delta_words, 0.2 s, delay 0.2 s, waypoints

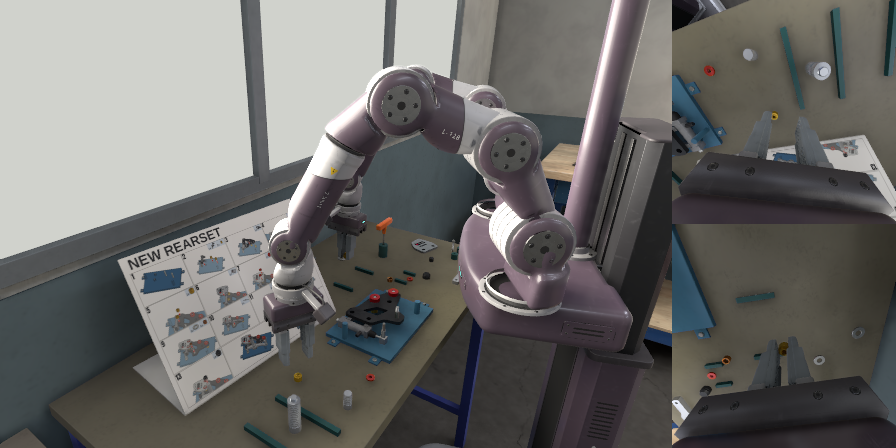R 30 551 1087, -2 100 2, -85 -3 53, 15. L -72 524 635, 0 100 0, -88 0 -48, 35. Base. Camera 623, 0 39 92, 100 0 0

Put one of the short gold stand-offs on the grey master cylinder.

R right 6 up 11 near 59 tipnear 1 ccw 1 tipright 1 close 15 L up 1 away 1 tipaway 0 close 1 B500500500
